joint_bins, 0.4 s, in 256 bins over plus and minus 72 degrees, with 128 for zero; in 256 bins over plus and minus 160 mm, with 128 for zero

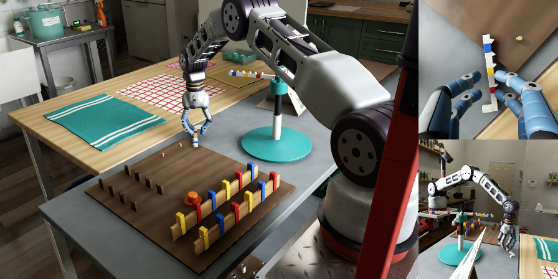R joints 20 65 61 2 57 -60, 904 -239 896, -3 4 -100, 77 64 0, 22, tips 19 -19 146, 18 19 147, -18 19 146, -18 -19 146. Torso joints 511. Base. Camera 79 568 1499, 60 -63 -49, -74 -67 -4

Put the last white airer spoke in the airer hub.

127 132 126 127 126 122 31 128 131 128 128 126 128 128 126 128 128 130 128 128 128 128 128
